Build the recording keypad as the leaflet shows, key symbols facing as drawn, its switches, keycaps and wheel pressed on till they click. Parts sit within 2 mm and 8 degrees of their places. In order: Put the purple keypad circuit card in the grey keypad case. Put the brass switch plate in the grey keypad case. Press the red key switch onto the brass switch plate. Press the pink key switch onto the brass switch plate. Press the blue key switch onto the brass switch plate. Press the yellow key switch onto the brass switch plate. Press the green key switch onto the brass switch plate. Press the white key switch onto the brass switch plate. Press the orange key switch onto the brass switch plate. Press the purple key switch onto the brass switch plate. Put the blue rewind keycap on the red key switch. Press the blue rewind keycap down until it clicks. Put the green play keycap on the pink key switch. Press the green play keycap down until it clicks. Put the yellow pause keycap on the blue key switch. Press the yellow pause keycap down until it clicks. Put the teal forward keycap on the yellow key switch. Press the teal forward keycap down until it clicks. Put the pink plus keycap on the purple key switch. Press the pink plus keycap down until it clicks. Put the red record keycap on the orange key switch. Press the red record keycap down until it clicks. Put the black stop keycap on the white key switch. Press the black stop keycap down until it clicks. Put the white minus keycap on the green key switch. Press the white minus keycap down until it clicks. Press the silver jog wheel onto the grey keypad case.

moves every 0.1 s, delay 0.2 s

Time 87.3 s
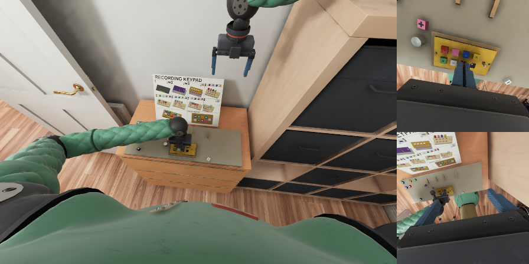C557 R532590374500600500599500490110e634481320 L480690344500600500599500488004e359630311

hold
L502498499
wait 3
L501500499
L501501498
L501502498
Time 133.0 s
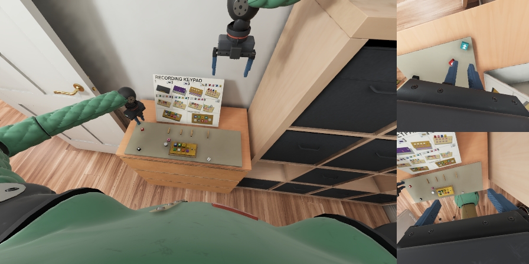C557 R533590374500600500599500490110e635482320 L408689393501600500558500581024e332604295

L493508504500501500500
L498507501
L501505499
L501502499
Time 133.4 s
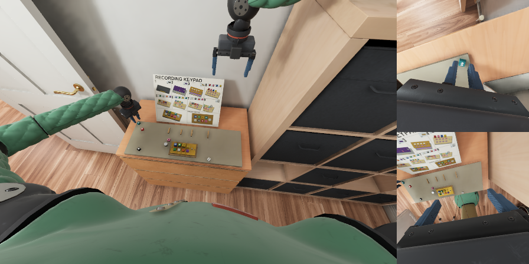C557 R533590374500600500599500490110e635482320 L403692396500600500561500579024e332605295

hold
hold
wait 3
L502503497501503500500
L503508495501505501500
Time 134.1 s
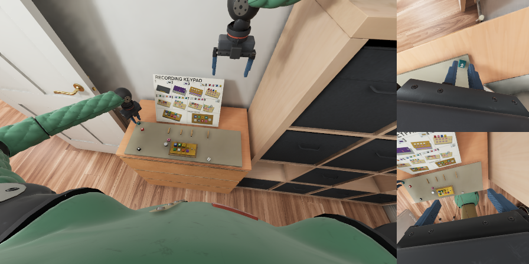C557 R533590374500600500599500490110e635482320 L403693396500600500561500579024e332605296

L503511496
L502509499500501500500
L501506499
L501503499500500500495
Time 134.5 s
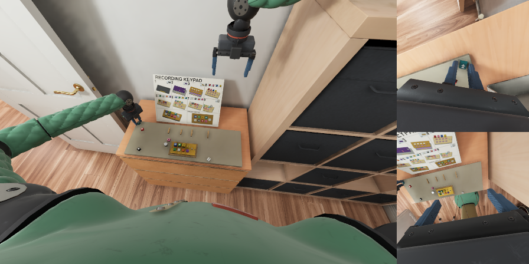C557 R533590374500600500599500490110e635482320 L404698395500600500564500577024e333607295

hold
L501499499
hold
L501498499500500500495
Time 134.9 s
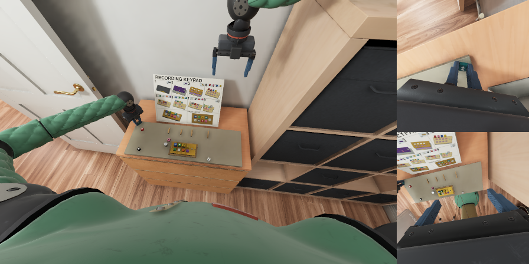C557 R533590374500600500599500490110e635482320 L404699395500600500564500577019e333608295

hold
hold
L500492499
L502486498500501500500
L507481495500506500500
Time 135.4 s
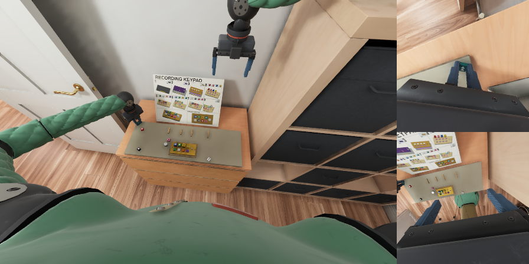C557 R533590374500600500599500490110e635482320 L404699395500600500564500577018e333607295

L516479491500513500500
L530479483500525500500e503496510
L542481477500536500500
L548486474500541501500
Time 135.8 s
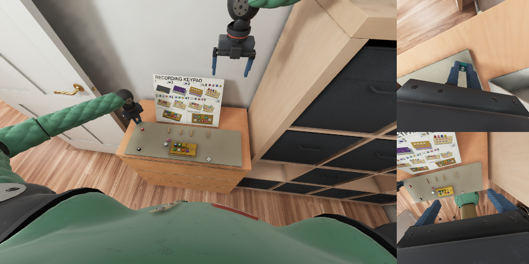C557 R533590374500600500599500490110e635482320 L408692392500600500574500568018e332605296

L549490473500543500500
L549494472500543500500
L550495472499543500500
L549496473499542500500e518511521
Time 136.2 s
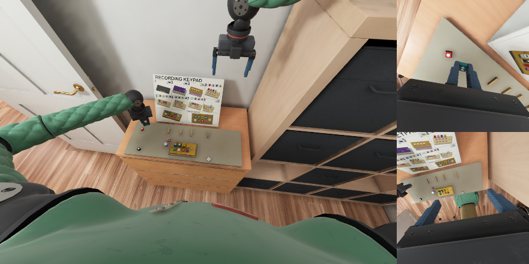C557 R533590374500600500599500490110e635482320 L427687382500600501599500515018e335606300

L550497473500543500500e520511523
L549498472500543500500e521511523
L550499472500542500500e524513524
L549500473500542500500
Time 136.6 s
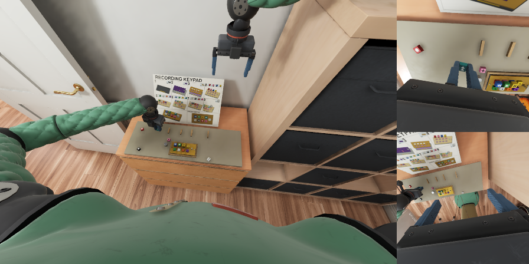C557 R533590374500600500599500490110e635482320 L447686371500600501590500456018e341610308

L549501473500543500500
L549501473500542500500
L549502473500542500500
L545502475500539500500
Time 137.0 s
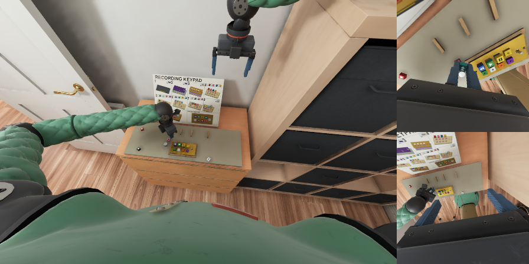C557 R533590374500600500599500490110e635481320 L467686360500600501548500412018e352615317

L540502478500534500500
L529502483500525500500e524504520
L518503489500516500500
L508505494500507500500
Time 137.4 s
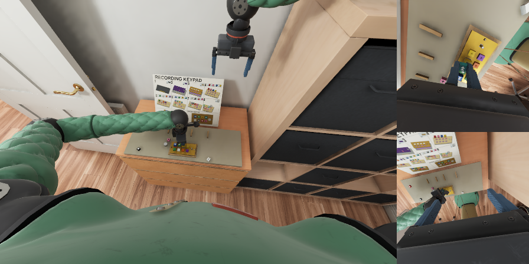C557 R532590374500600500599500490110e634481320 L484688351500600500498500400018e362618326

L503506497
L500505499
L500502500500500500500
hold
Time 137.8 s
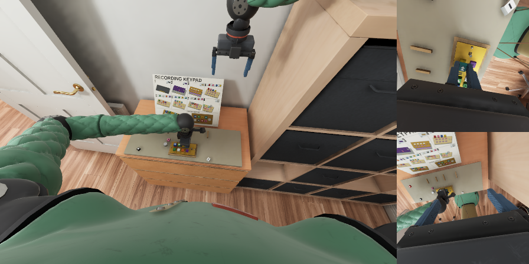C557 R532590373500600500599500490110e634481320 L487690349500600500488500401018e364619327

hold
L501499499
hold
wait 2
L500500499500501500500
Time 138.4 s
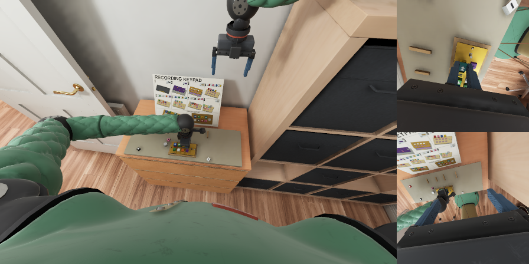C557 R532590374500600500599500490110e634481320 L487691349500600500488500401018e364619327

L500502499
L500504499
L501504499
L501502499
hold
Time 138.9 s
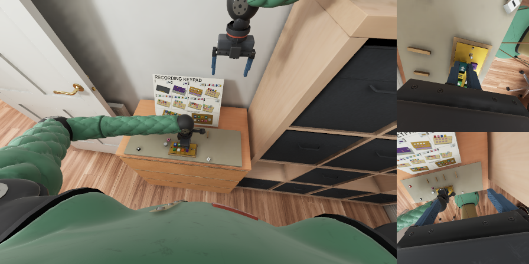C557 R532590374500600500599500490110e634481320 L487692349500600500487500401018e365620327

hold
L501499499500500500510
L501499499500500500505
hold
hold
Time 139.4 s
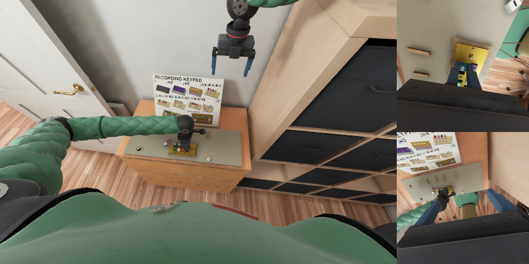C557 R532590374500600500599500490110e634481320 L487693349500600500487500401028e365620327

hold
hold
L500495499
L500488499
L500486499
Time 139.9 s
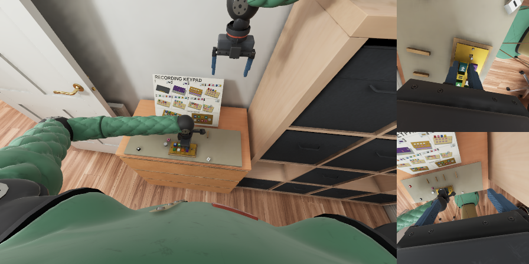C557 R532590374500600500599500490110e634481320 L487692349500600500487500401023e365620327

hold
L501497500
hold
L501498499500500500484
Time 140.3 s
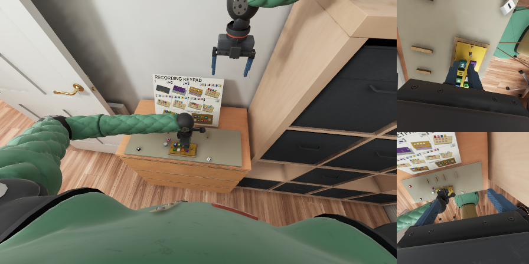C557 R532590374500600500599500490110e634481320 L487689349500600500487500401023e364619327

hold
L500499499
hold
L500500499
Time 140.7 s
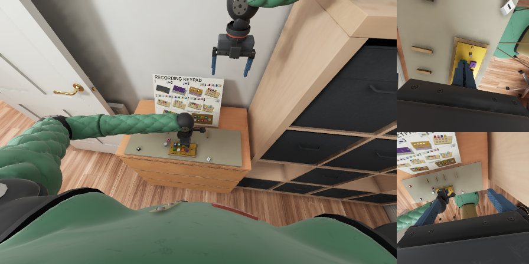C557 R532590374500600500599500490110e634481320 L487689349500600500487500401003e364619327

L501502499
L501505499
L500508499
L500508499
hold
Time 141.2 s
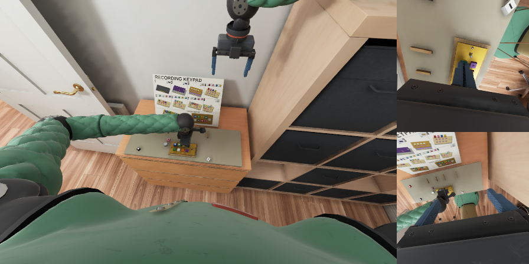C557 R532590374500600500599500490110e634481320 L487690349500600500487500401003e364619327

hold
hold
L500500499
L500494499
